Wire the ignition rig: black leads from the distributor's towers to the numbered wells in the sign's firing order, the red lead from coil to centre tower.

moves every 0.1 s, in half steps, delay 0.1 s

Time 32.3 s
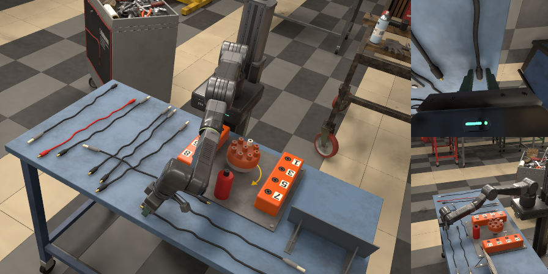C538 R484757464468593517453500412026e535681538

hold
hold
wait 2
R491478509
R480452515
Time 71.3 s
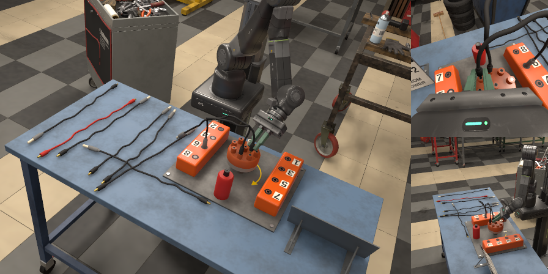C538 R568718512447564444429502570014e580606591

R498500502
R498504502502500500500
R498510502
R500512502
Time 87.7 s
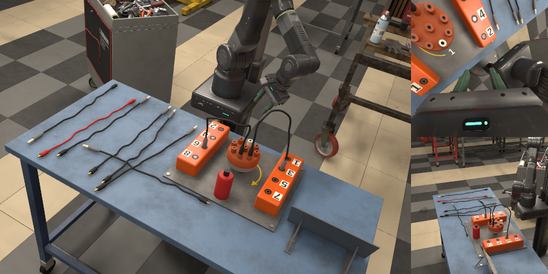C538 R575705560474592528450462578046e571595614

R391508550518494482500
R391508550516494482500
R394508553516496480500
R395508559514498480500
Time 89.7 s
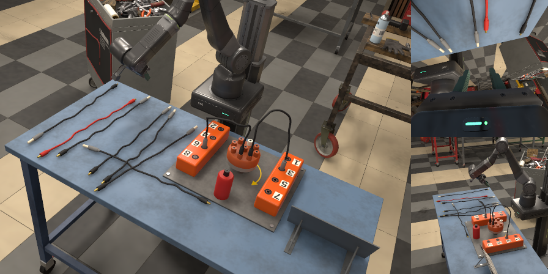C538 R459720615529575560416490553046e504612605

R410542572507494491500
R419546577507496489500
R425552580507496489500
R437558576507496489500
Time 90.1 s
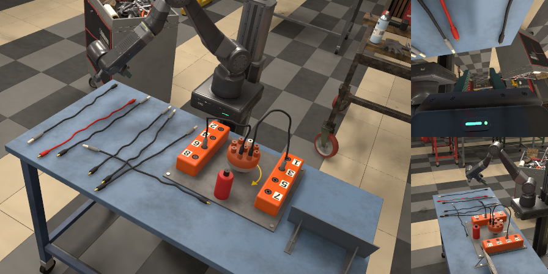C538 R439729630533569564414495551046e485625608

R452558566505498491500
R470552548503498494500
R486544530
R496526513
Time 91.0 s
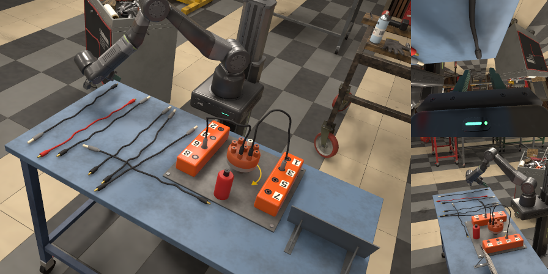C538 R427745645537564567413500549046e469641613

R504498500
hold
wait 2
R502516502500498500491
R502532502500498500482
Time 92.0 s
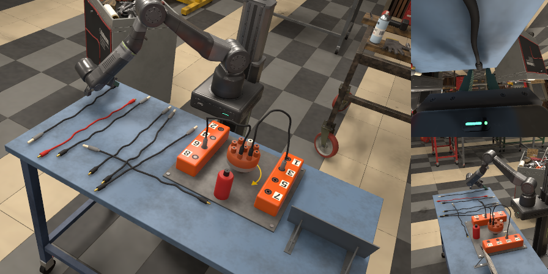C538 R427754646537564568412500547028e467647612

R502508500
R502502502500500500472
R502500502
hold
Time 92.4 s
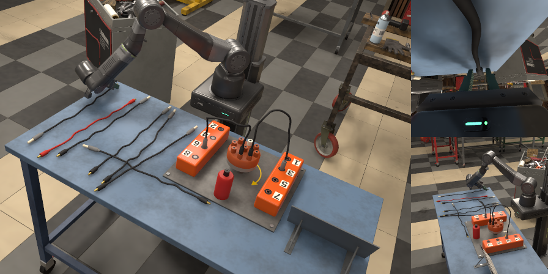C538 R427756646537564568412500547028e466649611

hold
hold
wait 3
R502472500
R502444500500502502500
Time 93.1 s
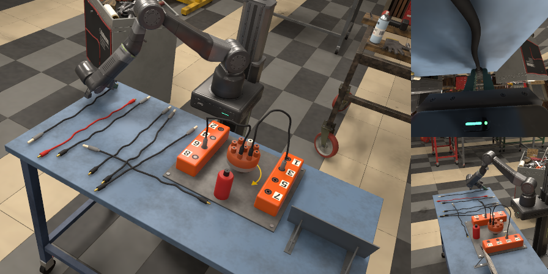C538 R427756646537564568412500547014e466649611

R507416493499506504500
R514400482497510508500
R524396465494520517500
R532400452491530523500
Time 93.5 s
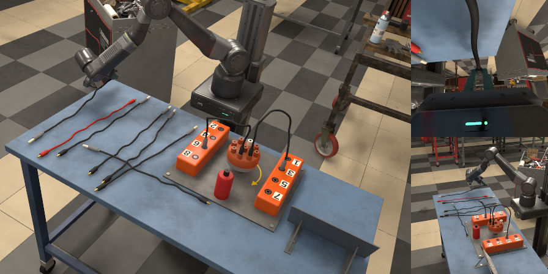C538 R428739644537566565414498551014e473637613

R539406443489534528500
R542412436488536530500
R546416432488540530500
R550420429486542530500
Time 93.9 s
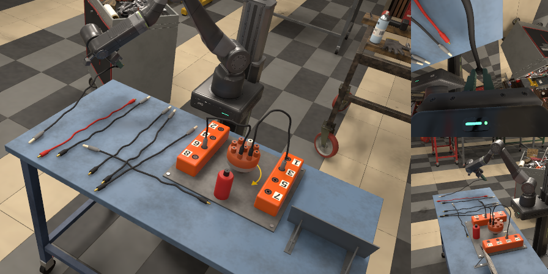C538 R436719631536578551430486570014e489619615

R552422429485542528500
R556422429483542524500
R558424428482540520500
R558424428484538518500
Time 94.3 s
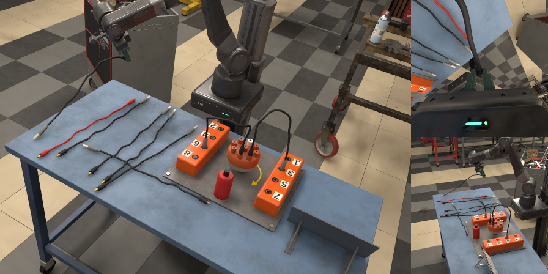C538 R447701616531590531459483590014e508605618

R560426428486536518500
R561426426488532516500
R561424426488528514500
R559426426489524511500
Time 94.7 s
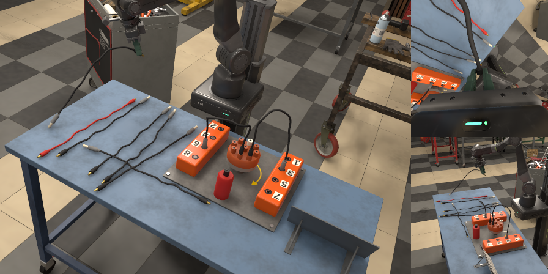C538 R460685600524596513486490599014e527596623

R559426426491520511500
R561428426493518511500
R568436427496514513500
R574446430496512517500
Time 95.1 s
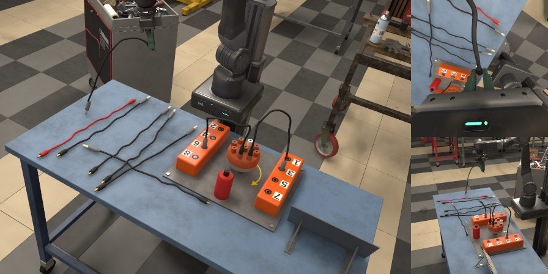C538 R473669584517599504503496600014e541592628

R584462433492512519500
R593478440490510519500
R598496448487508522500
R599512455483506522500
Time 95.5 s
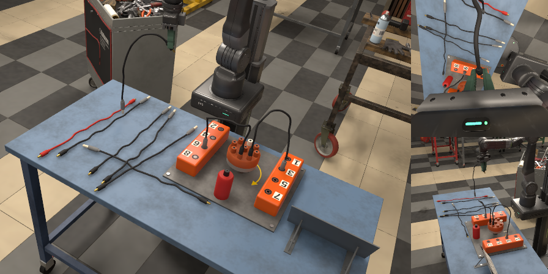C538 R491660569503600499512501599014e553590637

R601524465478504521500
R601534471476500519500
R600542478476494517500
R598548480478488515500
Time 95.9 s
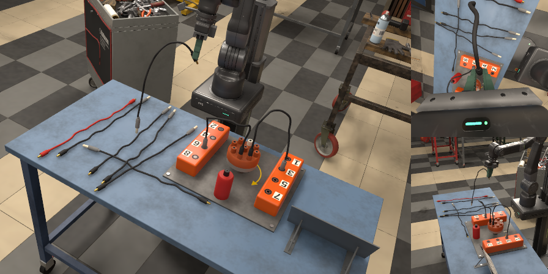C538 R514665561487598484514518597014e559591652

R599552484483484512500
R599554484487480512500
R597558484494474515500
R597560486500468518500
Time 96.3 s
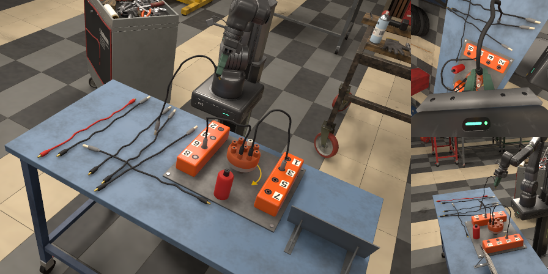C538 R536676557479593469501532595014e555592662

R595560484505464524500
R593560482508462529500
R588562479508460533500
R581566474507458537500
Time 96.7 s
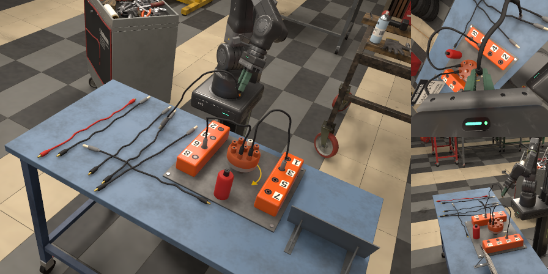C538 R557688554471589465472527592014e553590651

R568570461507456539500
R552574449509456539500
R522574437508462533500
R493570430505472524500
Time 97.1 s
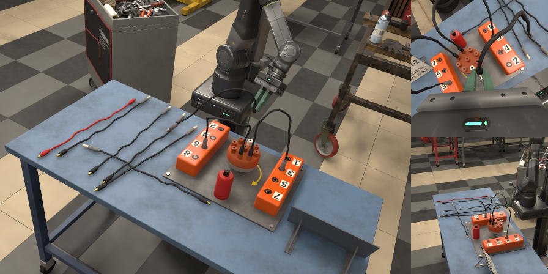C538 R572703546458581458439510579014e567592628

R461554430503484512500
R440538435
R434524442
R441516449500498502500
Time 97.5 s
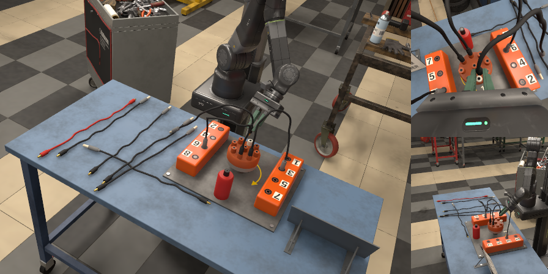C538 R566715531456577455429501570014e574597609

R448512458
R458506467
R476502483
R492500497
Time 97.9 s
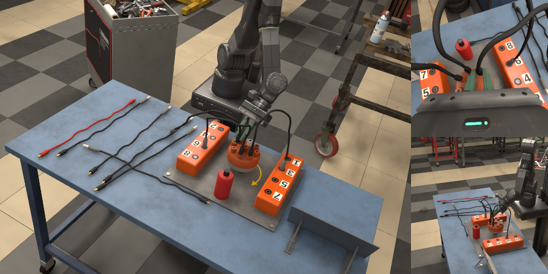C538 R556718521456577454428500570014e570600600

hold
hold
hold
hold
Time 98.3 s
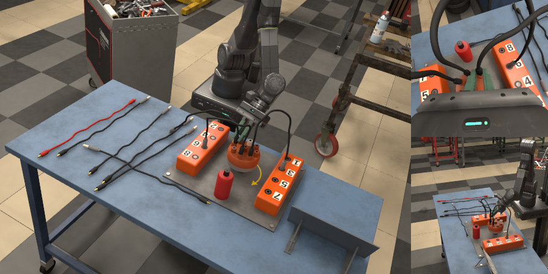C538 R555718520456577454428500570014e570600600

hold
R496498502
hold
hold
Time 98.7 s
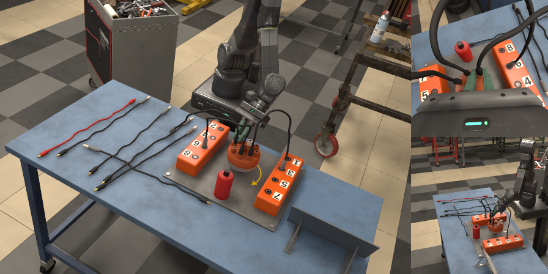C538 R555718520456577454428500570014e570600600

hold
R500506502
R500512504502500500500
R500512502
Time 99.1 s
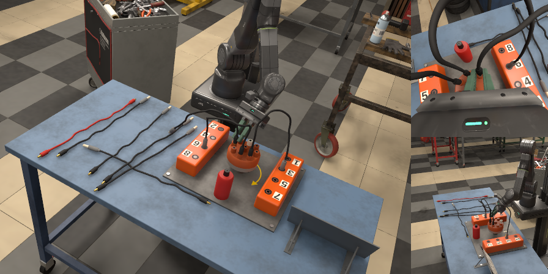C538 R555718520456577454428500570014e570600599

R498512502
R498512502
R498512502
hold
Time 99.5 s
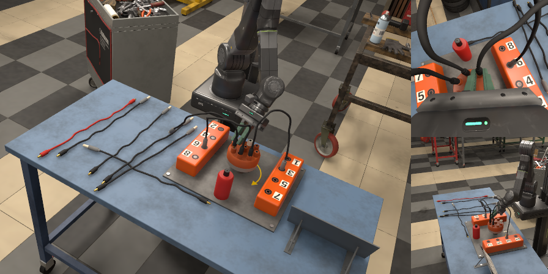C538 R555721520456578455428499570014e570601597

hold
R498504502
hold
hold
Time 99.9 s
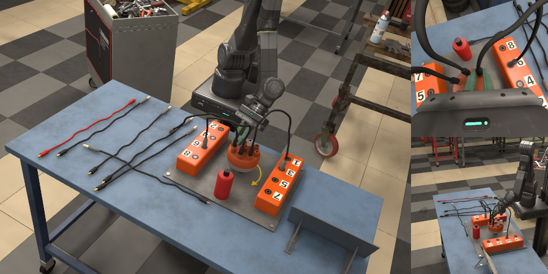C538 R555722520456577455428500570014e570601596

R498508502
R498516502
R498520502
R498520502
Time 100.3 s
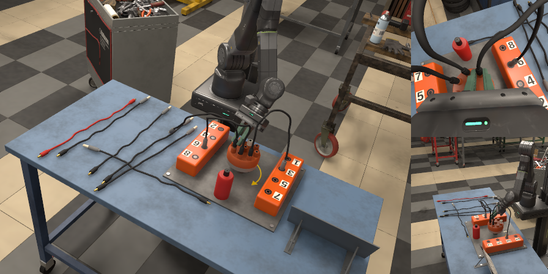C538 R555723520455577454428500570014e571602595

R498524502
R496528502
R496526502
hold
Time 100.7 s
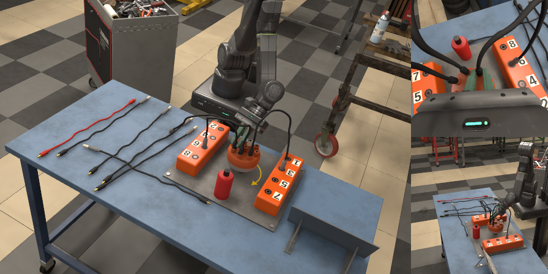C538 R555724521455576453428500570014e571603593

hold
R498512502
R498504502504500498511
hold
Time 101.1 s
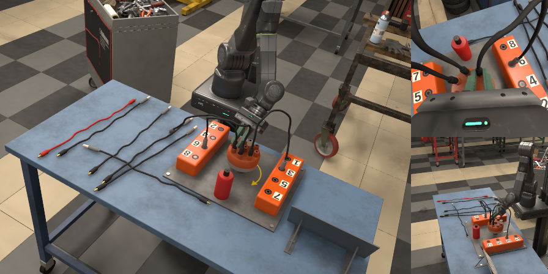C538 R555724521455576454428500570014e571603594

R498502502504500498500
hold
hold
R498500502
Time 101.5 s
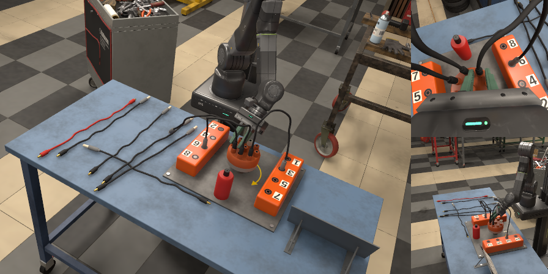C538 R555725521456577455428500570025e571603594

hold
hold
R509480511
R519462520
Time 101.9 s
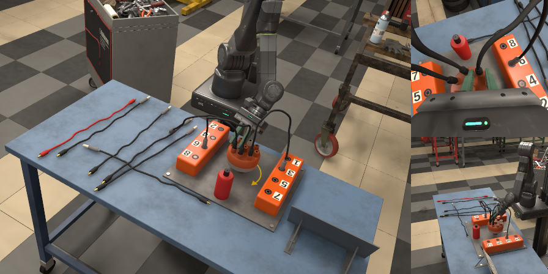C538 R555725521456577455428500570025e571603594

R526450529
R526446533500500500506
R519444540506494501500
R504444548514488502519
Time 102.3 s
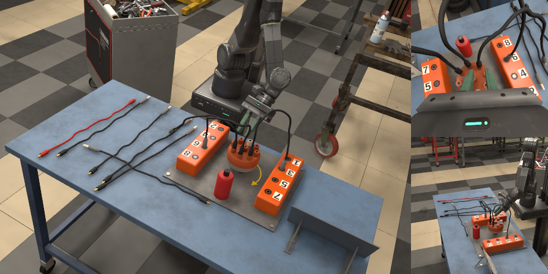C538 R561713527456578455428499569026e571598606

R482450553522480501500
R462460555530476500500
R442476552532474500500
R429490547534474498500
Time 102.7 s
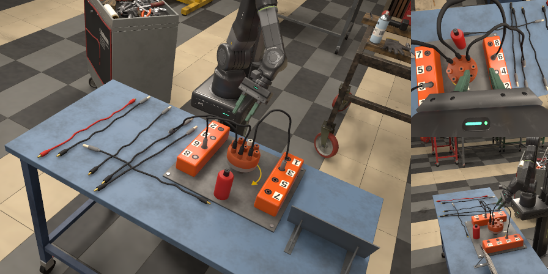C538 R555704538462585463418487556044e565592623

R421502542534474496500
R414510539532474494500
R412516539530474494500
R412522537528474495500
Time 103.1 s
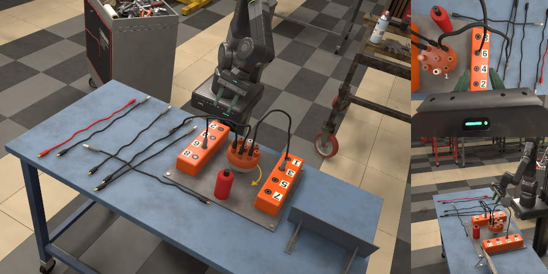C538 R538704547472593478408480534044e559591630

R414532535527470493500
R415540531527466491500
R415548529527464489500
R417556530525464489500
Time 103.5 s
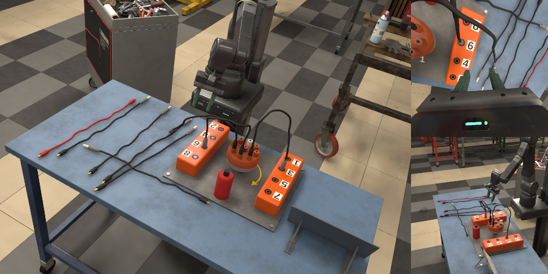C538 R520712554482598491402483507044e555592624

R421562532521464487500
R428568533518464486500
R439572532514470486500
R453572528509476489500
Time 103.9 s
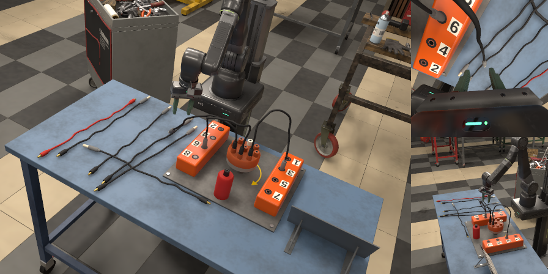C538 R503726561494600503402495479044e544596609

R472562522503484494500
R488548514502492498500
R497526506
hold
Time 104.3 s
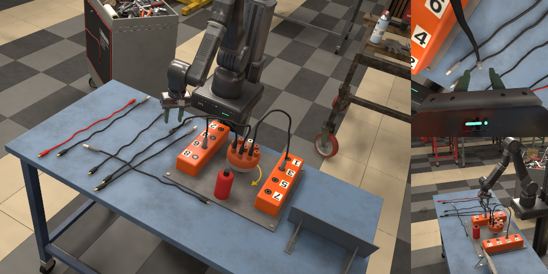C538 R497739565499600506405501469044e535602598

hold
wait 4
R502498502
hold
hold
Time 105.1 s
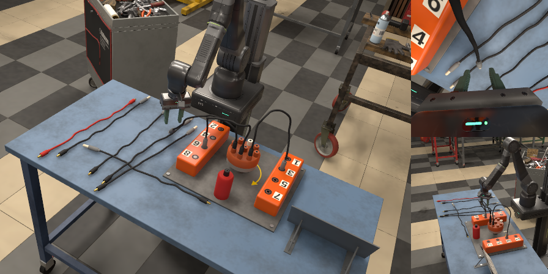C538 R498739565498600506405500469044e534603597

hold
R502518502498500498492
R502538502496500499484
R500546502
R500542502498498500500
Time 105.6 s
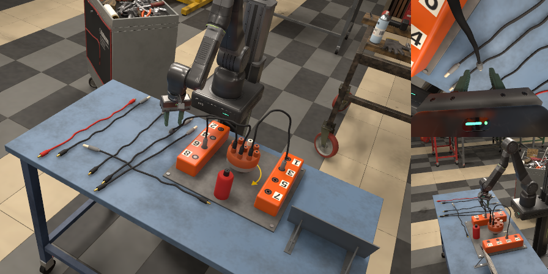C538 R498743565499600505405500469044e533605594

R500532504
R500522504
R500512502
R502504502500500500472
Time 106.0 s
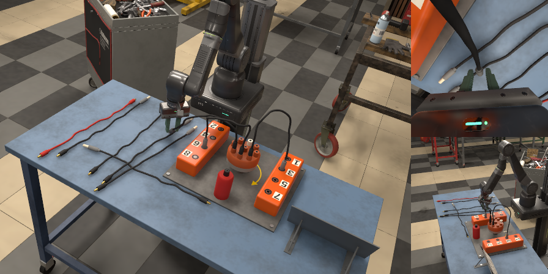C538 R498751565499600504405500468028e529609588

hold
hold
hold
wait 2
R500472500
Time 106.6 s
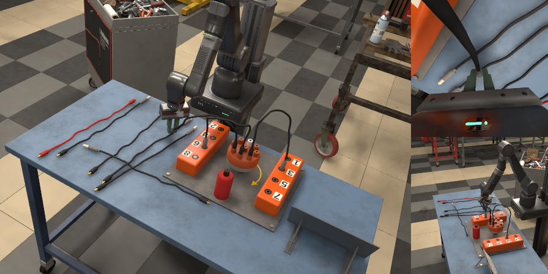C538 R498751565499600504405500468015e529609588

R500442500
R500414502504506503500
R502394502509514507500
R502384502515520510500
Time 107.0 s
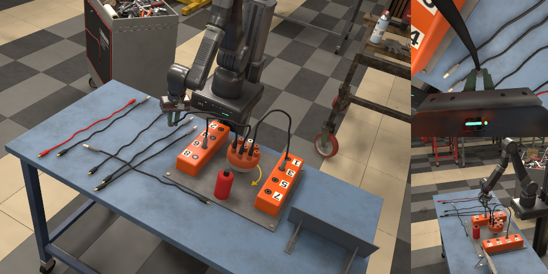C538 R498740565498600505405500470015e534603596

R501380506518526516500
R502380504517534522500
R510382499515538524500
R522390483509544523500
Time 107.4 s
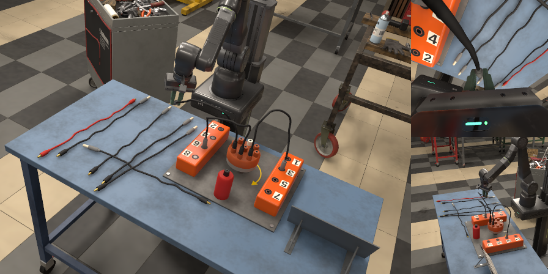C538 R498714566488598518401490489015e544595612

R534398466505548524500
R548410452499550522500
R562422444494548519500
R573434439492546515500
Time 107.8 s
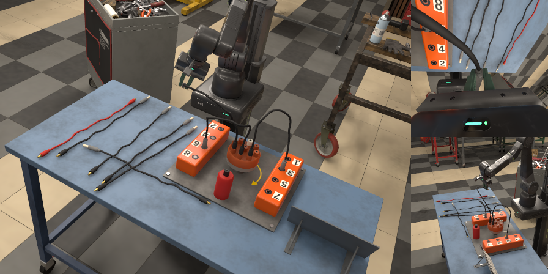C538 R505691559479594527406473522015e551593618

R581444436492546513500
R585450435490544513500
R587454435488542514500
R588460433488542516500
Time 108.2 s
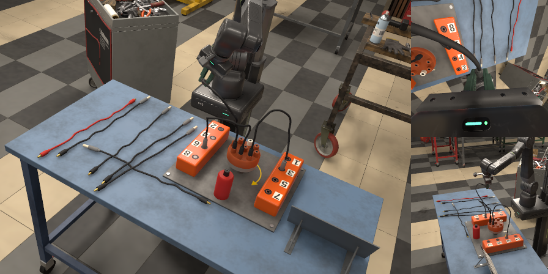C538 R522678545477593528423465554015e555594614

R588466431486540516500
R588474429484538518500
R586482429484536518500
R584494427482532518500
